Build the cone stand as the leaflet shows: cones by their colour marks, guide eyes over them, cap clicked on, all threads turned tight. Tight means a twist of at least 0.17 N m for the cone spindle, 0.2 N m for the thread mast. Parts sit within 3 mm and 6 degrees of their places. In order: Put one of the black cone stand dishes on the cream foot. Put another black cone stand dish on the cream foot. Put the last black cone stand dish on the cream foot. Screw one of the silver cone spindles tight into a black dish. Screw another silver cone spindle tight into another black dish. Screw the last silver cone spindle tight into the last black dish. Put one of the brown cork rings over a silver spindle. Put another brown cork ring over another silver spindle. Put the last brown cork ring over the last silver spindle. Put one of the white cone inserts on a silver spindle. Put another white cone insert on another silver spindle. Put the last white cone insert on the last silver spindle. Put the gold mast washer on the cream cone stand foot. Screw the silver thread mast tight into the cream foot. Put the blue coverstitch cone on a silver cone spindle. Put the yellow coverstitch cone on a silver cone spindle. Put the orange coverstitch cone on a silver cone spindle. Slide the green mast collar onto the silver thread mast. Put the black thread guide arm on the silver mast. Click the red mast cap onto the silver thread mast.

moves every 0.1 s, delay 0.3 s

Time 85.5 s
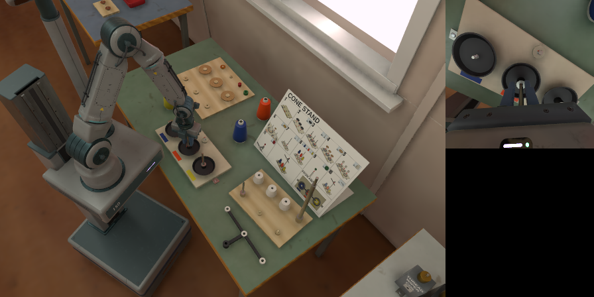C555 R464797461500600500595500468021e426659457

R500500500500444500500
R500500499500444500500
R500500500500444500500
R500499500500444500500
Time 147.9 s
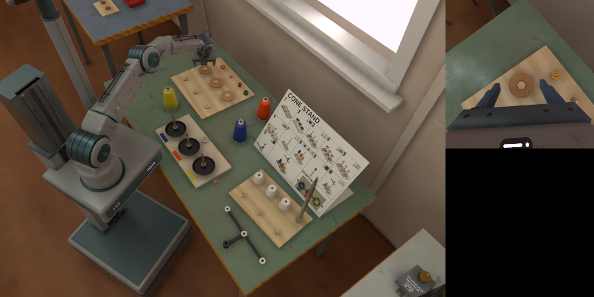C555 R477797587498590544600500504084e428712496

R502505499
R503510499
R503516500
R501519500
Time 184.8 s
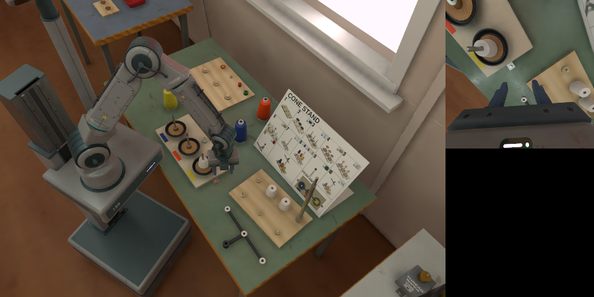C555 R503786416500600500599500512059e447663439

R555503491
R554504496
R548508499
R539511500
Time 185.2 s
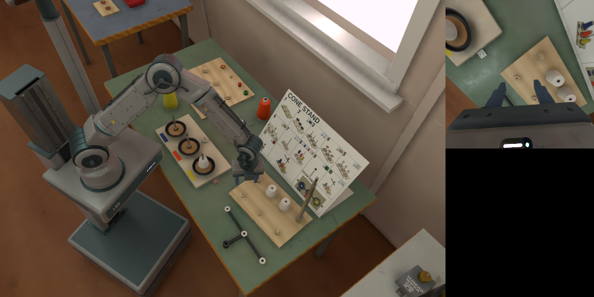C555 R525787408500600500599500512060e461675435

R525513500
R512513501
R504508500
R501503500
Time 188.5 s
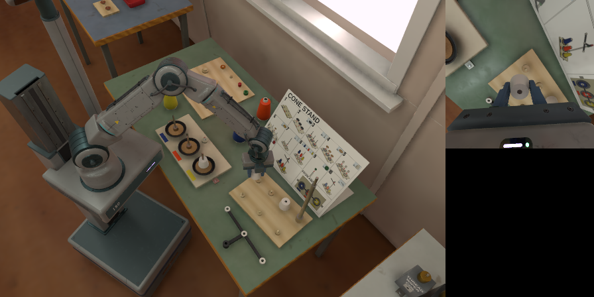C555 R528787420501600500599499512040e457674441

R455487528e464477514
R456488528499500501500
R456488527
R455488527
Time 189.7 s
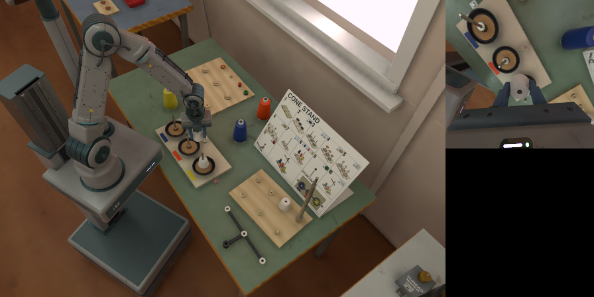C555 R474773453501600500599499512040e415649447

R495505502
R499502501
hold
R500500500
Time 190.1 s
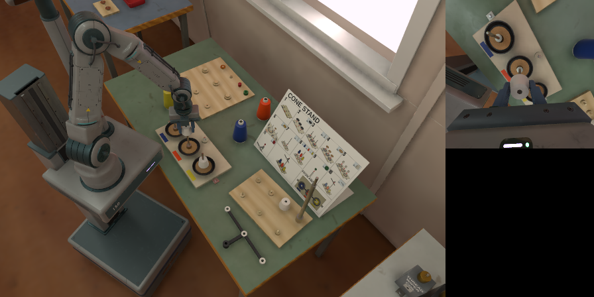C555 R464774460500600500599500512040e409647447

hold
R501503501
R502506501
R502508501
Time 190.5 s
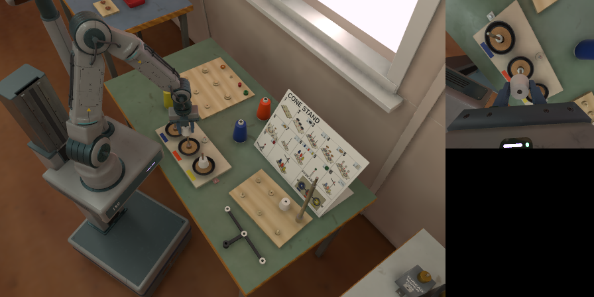C555 R464775460500600500599500512040e409647447

R501510501
R500519500e511510513
R500529500
R500536500
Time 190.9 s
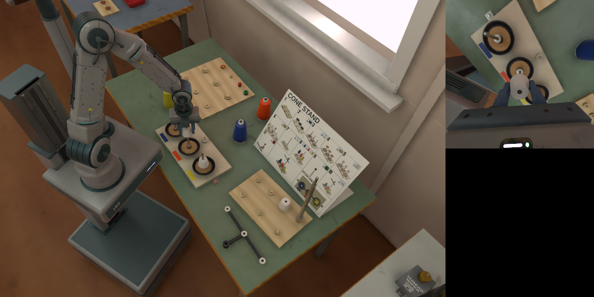C555 R464777460500600500599500512040e411649449

R500537500
R500530500
R500520500
R500510500
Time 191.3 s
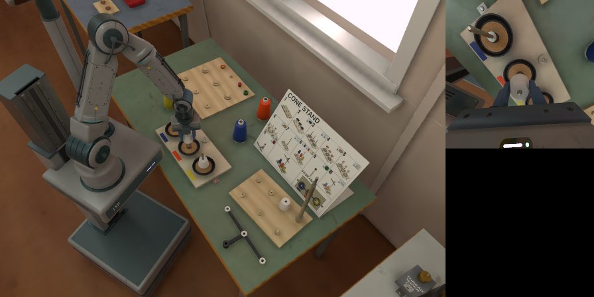C555 R464792460500600500599500512040e421656457

hold
hold
R500500500500500500513
hold
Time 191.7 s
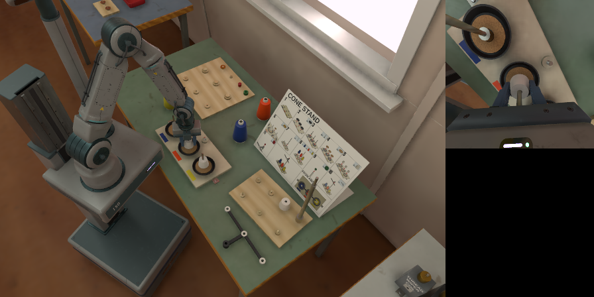C555 R464797460500600500599500512039e426659458

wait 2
R500499500
R500492500
R500483499
R500470498
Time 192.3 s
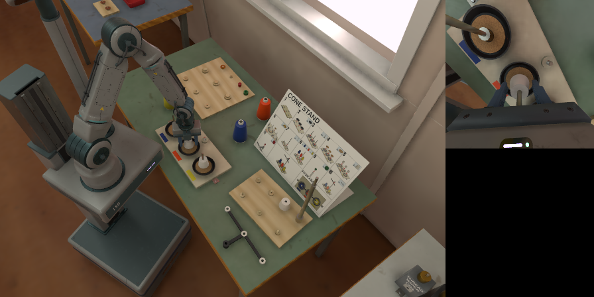C555 R464798460500600500599500512052e426659458

R502459497499499500500
R510454493498499500500
R519455486497499500500
R531465478497499500500
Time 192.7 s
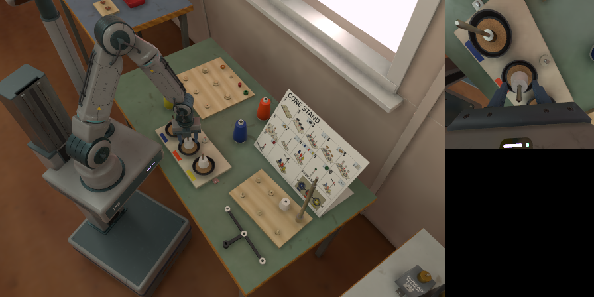C555 R465788460500600500599500513052e417653454

R539477473497499499500e509501496
R544490469497499499500
R545499469497499500507
R546506468497499500500
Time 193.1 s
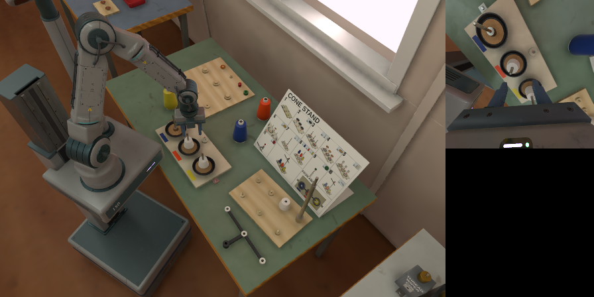C555 R472773455500600497599500514052e413649448

R546510468497499499500
R545511468498499499500
R544511468498499499500
R545511468497499499500
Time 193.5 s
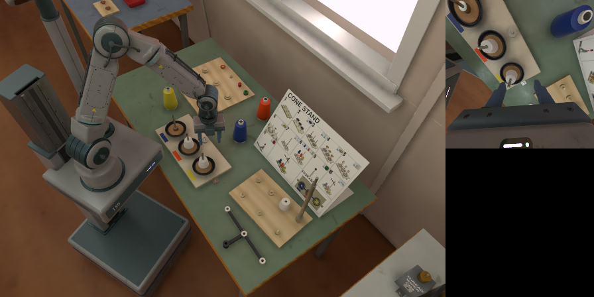C555 R490771442500600493599501515059e424654450

R545511469497499499500
R544511469498499499500
R544511468498499498500e534527491
R544511469498499498500
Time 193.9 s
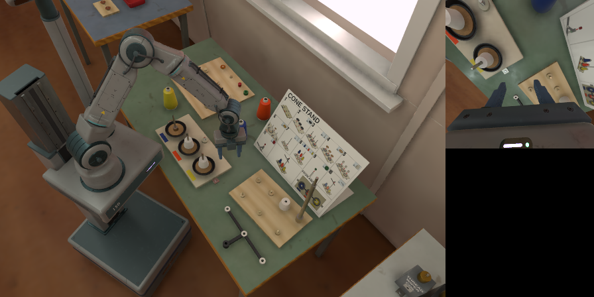C555 R512776427501599488599501517059e445666449

R545511469497499499500
R545511468497499499500
R544512468497499499500
R543513469498499499500
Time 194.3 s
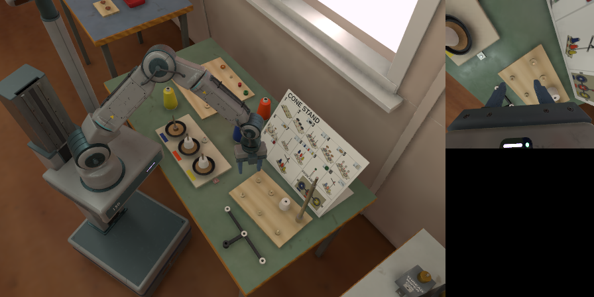C555 R528780415503599485598500518059e456675445

R542514470498499499500
R537516474498499498500
R529516479498499498500
R519514486
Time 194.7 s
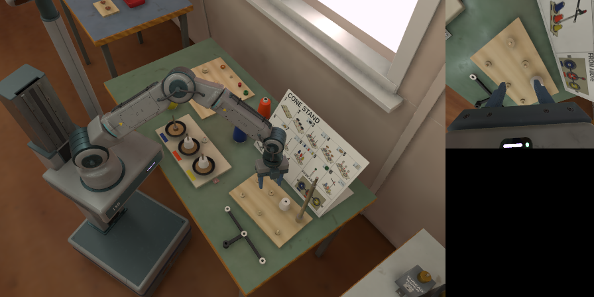C555 R547785402503598481598501520059e470689437

R511511492
R504507498
hold
hold
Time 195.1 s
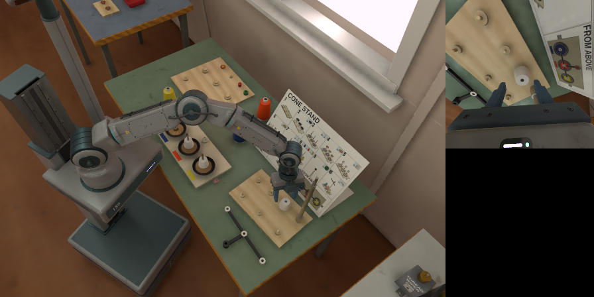C555 R560792393504598479598500521059e478703428

R500499500
hold
hold
R500505500
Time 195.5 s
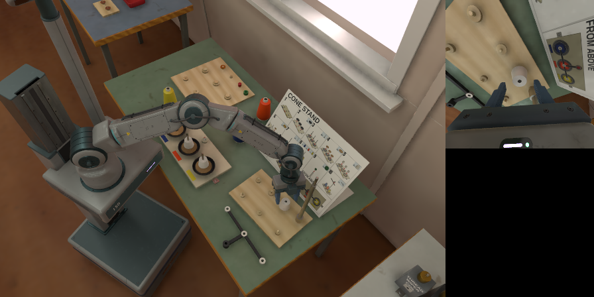C555 R561794392505598479598500521059e479705427

R500511500
R500518500
R500520501
R499519500
R500513500
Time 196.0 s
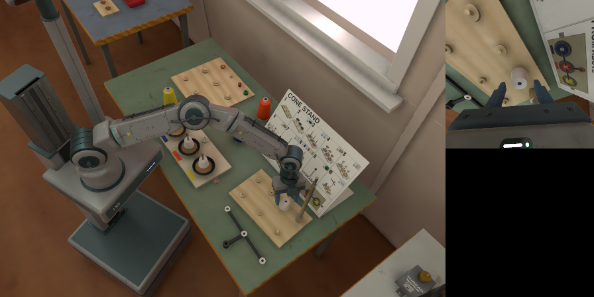C555 R561797392505598479598500521059e479706427

R500506500
R500502500
hold
R500500499499500500460
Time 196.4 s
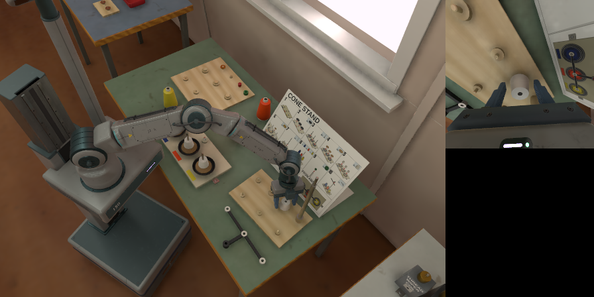C555 R561804393505598479598500521059e480711427

R500500500499500500460
R500500500500500500460
R499500500500500500490
R499500500500500500490
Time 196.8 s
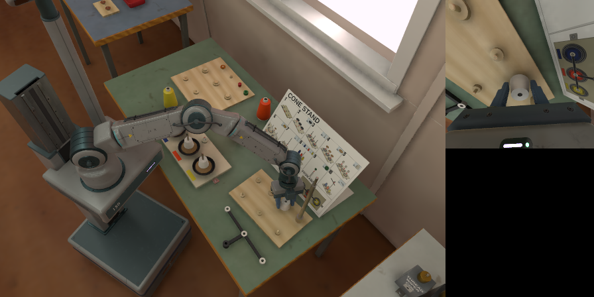C555 R561804392505598478598500521039e480711427

R500500500500500500490
hold
hold
hold
hold
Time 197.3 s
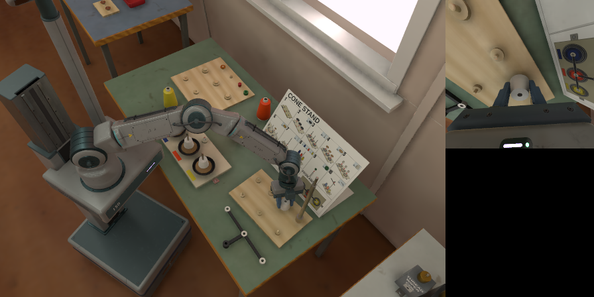C555 R561804392505598478598500521039e480711428

hold
Re500496494
R500499500e500493489
Re500492486
R500497500e499491485
R500490500e498489489
R498482501
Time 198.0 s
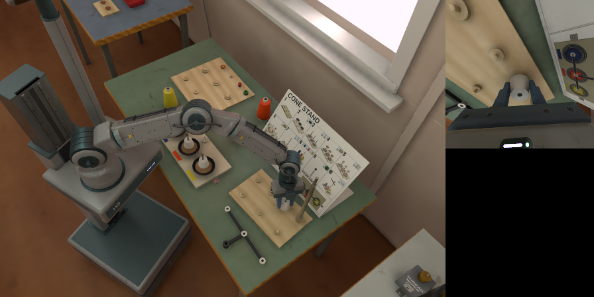C555 R561804392505598478598500521039e480710425

R494474508
R487471517
R477475530
R469482540
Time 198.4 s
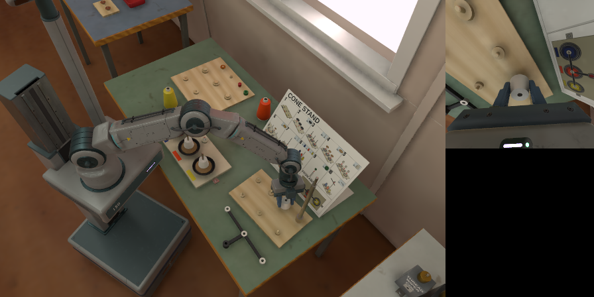C555 R560800393505598479598500521039e480705421

R465487544
R464489544
R463491543500500501500
R462491543
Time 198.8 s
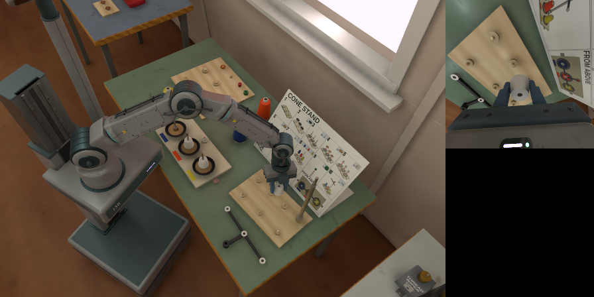C555 R552790404505598479598499521039e472691430

R461491542
R459491540
R458491539
R458491538
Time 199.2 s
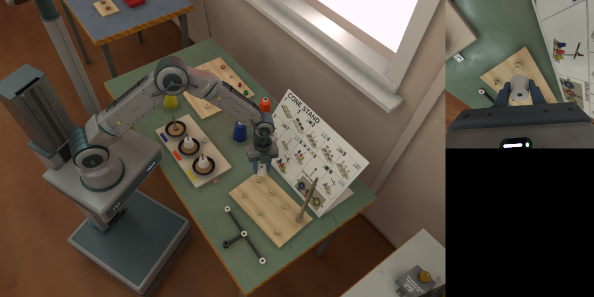C555 R536786422505598479598499521039e461679442

R457491537
R456491536
R455491535
R455491535
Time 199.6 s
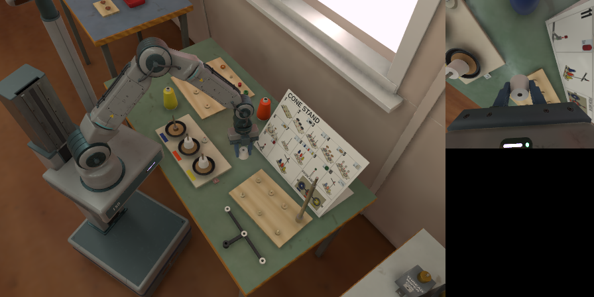C555 R519782439505598479598499521039e448669450

R454491534
R453491533499500501500
R452491531
R452491530
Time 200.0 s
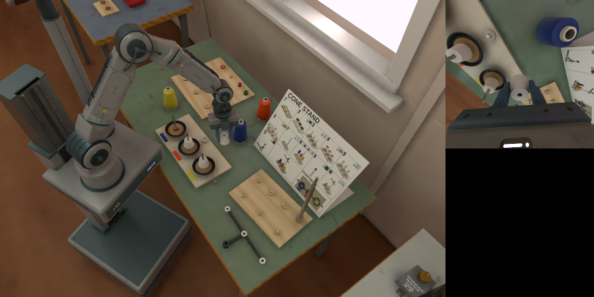C555 R500779454505598479598499521039e433661456

R451491528
R450491527
R449492526
R450494524
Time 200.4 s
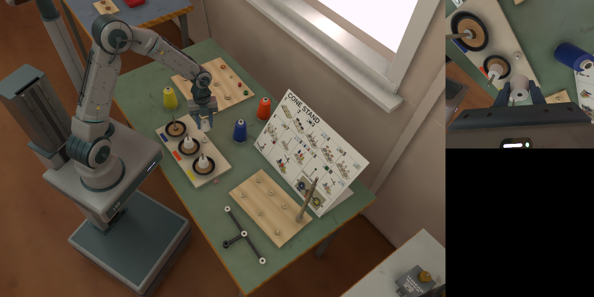C555 R478774469505597478598500521039e415654458

R455499521
R463503518
R476507512e495500502
R488509506
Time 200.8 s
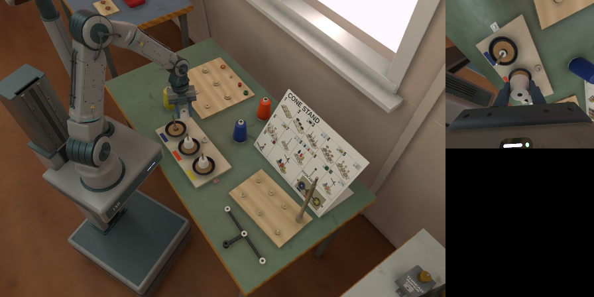C555 R456772480505598478598499521039e403651456

R496507502
hold
hold
hold
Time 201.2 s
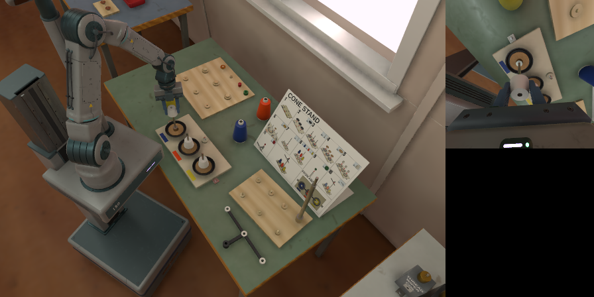C555 R448774484505598478598500521039e402651457

R501502500
R502505501
R502507501
R501510501
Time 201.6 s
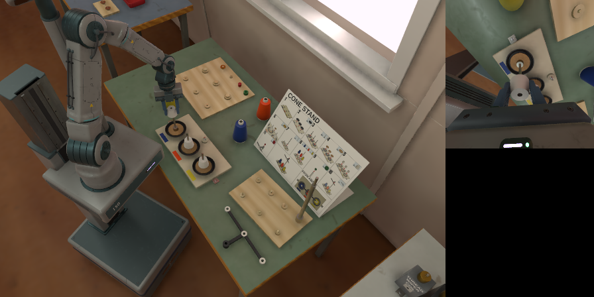C555 R447775484505598479598500521039e402651458

R500519500
R499529500
R500536500
R500537500
